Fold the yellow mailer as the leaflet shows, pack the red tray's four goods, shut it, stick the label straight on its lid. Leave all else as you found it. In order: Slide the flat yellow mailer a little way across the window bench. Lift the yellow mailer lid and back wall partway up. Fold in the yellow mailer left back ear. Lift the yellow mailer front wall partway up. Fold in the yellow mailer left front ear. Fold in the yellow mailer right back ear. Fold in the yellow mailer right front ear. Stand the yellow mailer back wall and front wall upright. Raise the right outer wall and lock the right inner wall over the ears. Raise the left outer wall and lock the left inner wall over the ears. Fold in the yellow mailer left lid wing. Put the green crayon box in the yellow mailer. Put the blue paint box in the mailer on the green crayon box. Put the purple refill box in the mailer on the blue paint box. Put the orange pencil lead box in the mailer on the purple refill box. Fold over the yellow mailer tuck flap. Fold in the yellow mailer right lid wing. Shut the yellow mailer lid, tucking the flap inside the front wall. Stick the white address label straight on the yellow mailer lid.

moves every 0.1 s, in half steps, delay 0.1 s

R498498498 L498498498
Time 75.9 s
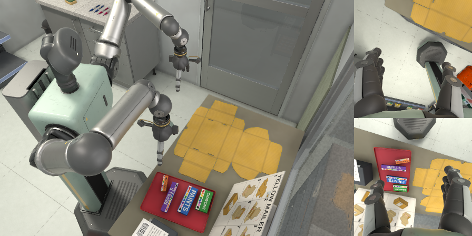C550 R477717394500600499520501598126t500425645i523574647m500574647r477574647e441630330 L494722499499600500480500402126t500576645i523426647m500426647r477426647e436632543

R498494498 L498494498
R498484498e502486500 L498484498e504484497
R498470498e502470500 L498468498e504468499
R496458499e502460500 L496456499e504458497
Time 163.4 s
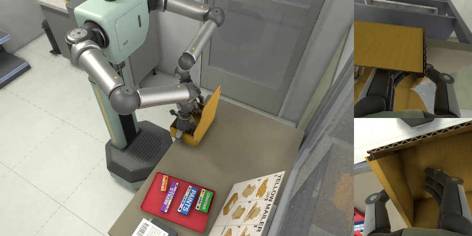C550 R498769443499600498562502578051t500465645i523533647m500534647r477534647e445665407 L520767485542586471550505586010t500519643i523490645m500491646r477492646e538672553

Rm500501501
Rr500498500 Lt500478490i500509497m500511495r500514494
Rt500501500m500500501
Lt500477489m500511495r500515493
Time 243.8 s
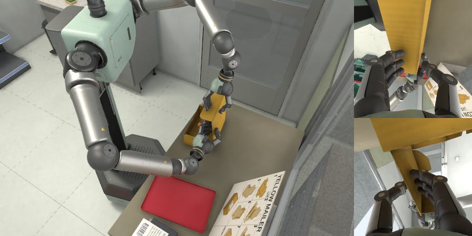C550 R530739431549510587414486550005t500487642i523503643m500510645r477517645e430682362 L532718444479596481589511457038t500528645i523473647m500473647r477473646e511629524

R482502493494500491500t500492500i500515501m500513500r500509500 Li500499501
R477502488494502491500t500484501i500525502m500518501r500515500
R475504478497502495500t500479501i500525503m500517502r500518500
R472504463497500496500t500483502i500517503m500512502r500517500
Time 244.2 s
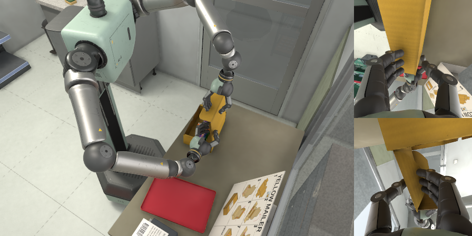C550 R526740428550510586414493551029t500477643i523520644m500524645r477528646e427681361 L532718443479596481589511457038t500528645i523472647m500473647r477473646e511629524

R474502450500500500500t500491501r500510500
R476502442504500507500t500497501r500500501 Li500501500
R483500448505500515500r500495500
R495500466509500525500r500494500 Li500501499
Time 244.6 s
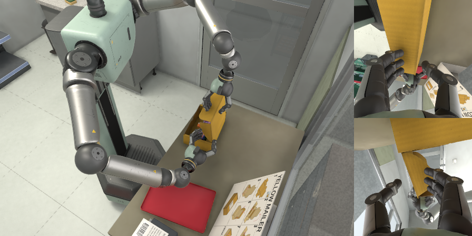C550 R521741417550511586414490551049t500465644i523532646m500532647r477539646e422680359 L532718443479596481589511457038t500528645i523472647m500473647r477473646e511629524

R504502487513500532500r500495500 Li500502499
R507504495515500536500
R507502495515500534500
R505502493513500534500
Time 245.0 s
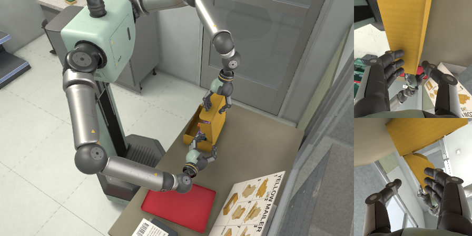C550 R522741413547513587420465548050t500465645i523532646m500532647r477533646e422680359 L532718443479596481589511457038t500528645i523472646m500473647r477473646e511629524

R505502493513500534500
R507502493513502534500 Li500502500
R505504495513502534500
R507502495513500534500
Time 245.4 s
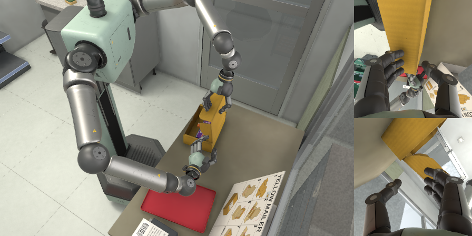C550 R523742410543516589433440544050t500465645i523532646m500532647r477533646e423681360 L532718443479596481589511457038t500528645i523472646m500473647r477473646e511629524

R507504496513500534500
R512504500513502536500
R515508503511502536500
R518510507509502535500
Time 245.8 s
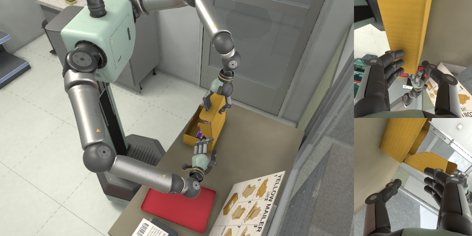C550 R526744409539518590453420537050t500465645i523532646m500532647r477533646e427682361 L532718443479596481589511457038t500528645i523473646m500473647r477473646e511629524

R520508508509502535500 Li500502501
R520508508509502535500
R520510508507502537500
R518510509507502537500 Li500502500
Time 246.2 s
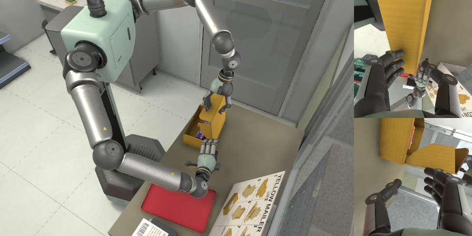C550 R530746410535522591477408531050t500465645i523532646m500532647r477533646e434683364 L532718443479596481589511457038t500528645i523473647m500473647r477473646e511629524

R518510509509502535500
R520510508509504535500
R520510508509504535500
R520510508507502537500
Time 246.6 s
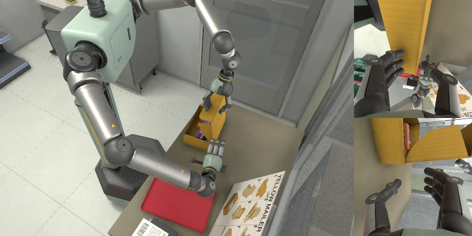C550 R535749412531525592504403525050t500465645i523532646m500532647r477533646e442685369 L532718443479596481589511457038t500528645i523473647m500473647r477473646e511629524

R518510511507502537500
R518510511509502535500
R519510514508502531500e550512545
R520508529506502527500e541512543
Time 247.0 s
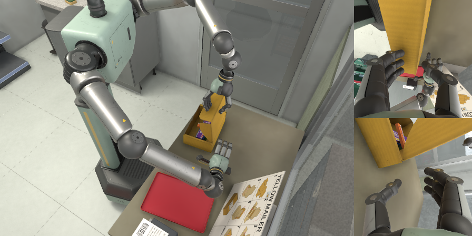C550 R539752413525526593531407518050t500465645i523532646m500532647r477533646e452686376 L532718443479596481589511457038t500528645i523473647m500473647r477473646e511629524

R518508541504502520500e534512538
R519508555502500510500e525514534 Li500502499
R520508567501500504500e520514531
R519506576
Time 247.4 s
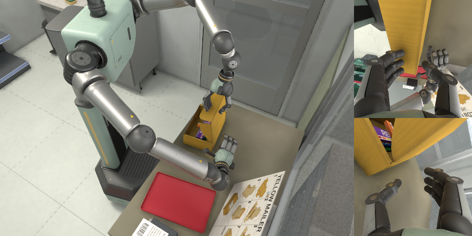C550 R544754423522526594543411515050t500465645i523532646m500532647r477533646e458688383 L532718443479596481589511457038t500528645i523474646m500473647r477473646e511629524

R518504568 Li500501500
R510502539
R501500514 Li500500501
hold
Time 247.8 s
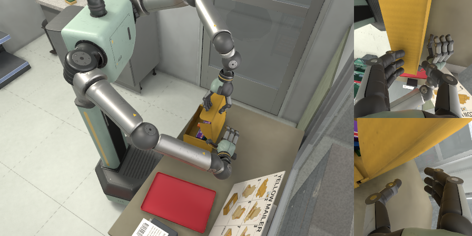C550 R548756434522526594543411515050t500465645i523532646m500532647r477533646e461690387 L532718444479596481589511457038t500528645i523474646m500473647r477473646e511629524

Li500500501
hold
hold
R491498506 L496504503500500498500
R480498510500502500500 L495506503
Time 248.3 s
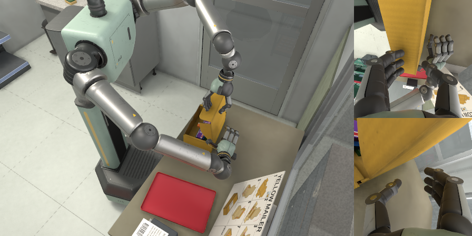C550 R548756434522526594543411515050t500465645i523532646m500532647r477533646e461690387 L532718444479596481589511457038t500528645i523473647m500473647r477473646e511629524

R472496512 L493508504502502498500
R472496512 L492510502
R482496510 L494518501505500497500
L496526501513500493500
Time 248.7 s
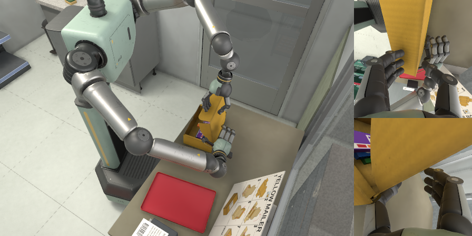C550 R543755436523526594543411514050t500465645i523532646m500532647r477533646e455690381 L531719444480597483589511456038t500528645i523473647m500473647r477473646e511629523

R496498503 L494530501515500491500
L487530505512500489500i500501500
L478528511510500490500
L473526516507500493500
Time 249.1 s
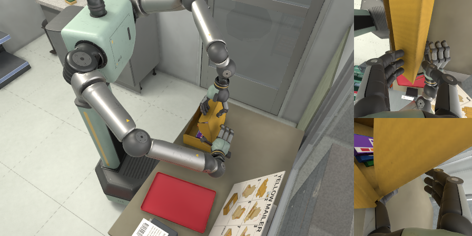C550 R542756436523526594543411514049t500465645i523532646m500532647r477533646e454690381 L529725444486599493590510457038t500528645i523472647m500473647r477473646e508630516

L473526516505498493500
L473524516504498491500
L480518510503500493500i500503500
hold
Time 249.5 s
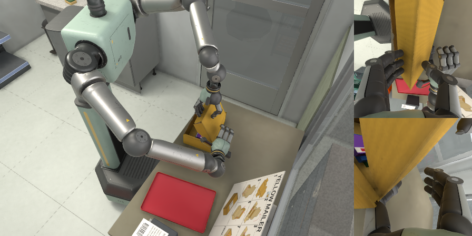C550 R542755436523526594543411514049t500465645i523532646m500532647r477533646e454690381 L523730447491600499591507459038t500528645i523472647m500472647r477473646e508630516

Rt500500501 L499502504500500498500m500501500
hold
Lt500501500
L499506504502502500500t500504500i500498500m500497500r500496501
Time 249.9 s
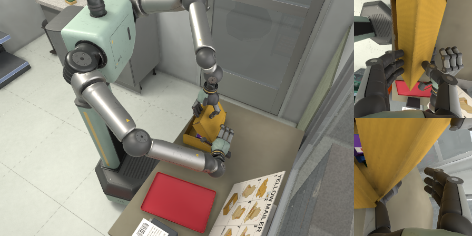C550 R542755436523526594543411514050t500465645i523532646m500532647r477533646e454690381 L522731447492600499591507459038t500528645i523473647m500473647r477473646e508630516

L497514505504502501500m500496500
L493520507502502500500i500498499m500496500r500497500e496506491
L486524511498500492500i500499499m500497500
Rt500499499 L480528514494500483500
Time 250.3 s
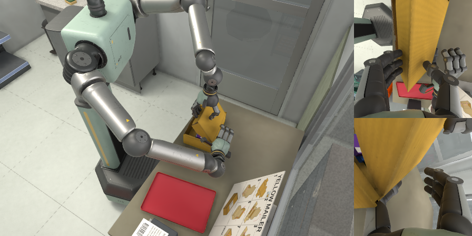C550 R542756436523526594543411514049t500466646i523532646m500532647r477533646e454691381 L521733447492600502590508458045t500532645i523469647m500469647r477469647e507631514

L476530515491500477500
L476532515491500473500i500502500
L476532515489500474500m500501500
L480532512489500476500i500503501r500502500
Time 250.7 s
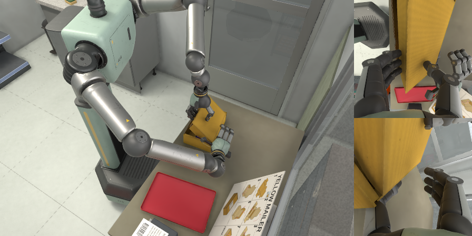C550 R542755436523526594543411514050t500465645i523532646m500532647r477533646e454691381 L517740450507600497590493457047t500532645i523468646m500467646r477468647e509631518

L484528509489500478500m500502500
L485526509490498480500
L487524509490498480500i500503500m500502500r500503500
L487522509490500480500m500502500
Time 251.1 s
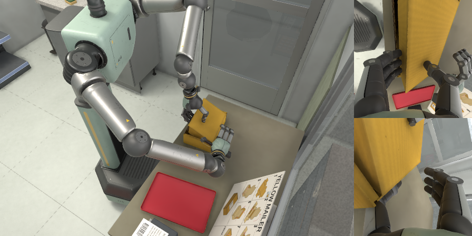C550 R542755436523526594543411514050t500465645i523532646m500532647r477533646e454691381 L513746452523597489588474459047t500533645i523469647m500468647r477468647e510633519

L487522509490500480500t500499500m500503500
L489516506493500485500t500498500i500503500
hold
Lt500496499i500503499
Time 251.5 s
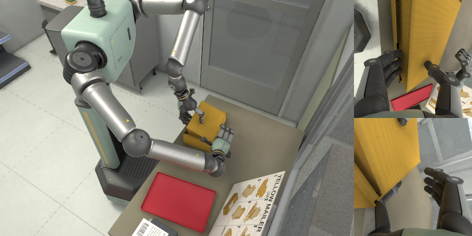C550 R542755436523526594543411514050t500465645i523532646m500532647r477533646e454691381 L511750453536592483583460461048t500535645i523469647m500469647r477469647e510636516

hold
Ri500499500m500499500 Lt500496499i500501499m500501500r500501500
R498498502t500504500i500496500m500496500r500496500 L499498504504500507500t500500499i500496500m500496500r500497500
Rt500507500i500493500m500492500r500493500 L499496504510502520500t500504500i500493500m500492500r500493500
Rt500510500i500490500m500490500r500490500 L497496505513502526500t500504499i500492499m500492499r500492499
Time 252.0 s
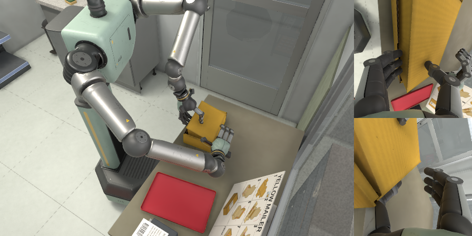C550 R542756436523526594543411514048t500466645i523531646m500531647r477532646e454691381 L511750453535592484584462461049t500535645i523469646m500468647r477468647e510636516

Rt500512500i500489500m500489500r500489500 L495498505511502526500i500495500m500495500r500495500
Ri500495500m500495500r500495500 L493504507511502526500t500503499m500499500
Rt500504500i500495500m500496500r500495500 L493508507511500522500t500502500
Ri500499500r500499500 L493512505508500519500
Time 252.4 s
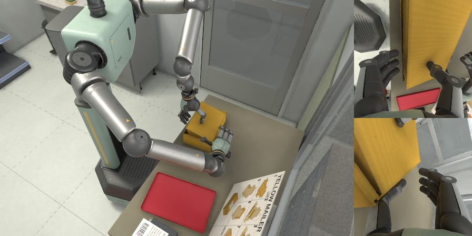C550 R542756436523526594543411514026t500477645i523521647m500520647r477521646e454691381 L510750454516598493589483457061t500540644i523462646m500461647r477462647e511637519

Rt500508498i500494499m500494499r500495499 L491514506507500515500e501514494
Rt500501500i500499500m500499500r500499500 L493510505504500509500t500499501e498510490
Rt500505498i500497499m500497499r500497499e509510516 L496504503t500498501e499504494
Rt500499501i500501500m500501500r500500501e515514522 L498500502500500502500t500497500
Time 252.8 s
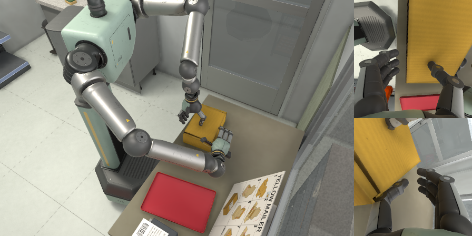C550 R542755436523526594543411514018t500482644i523517646m500517646r477518646e454690381 L509753454505600498590495456063t500542645i523461646m500462647r477461647e511639518

Re517512525 L498500502t500496500
Re522510528
R496500503e525508532 Lt500496500
Re527504533
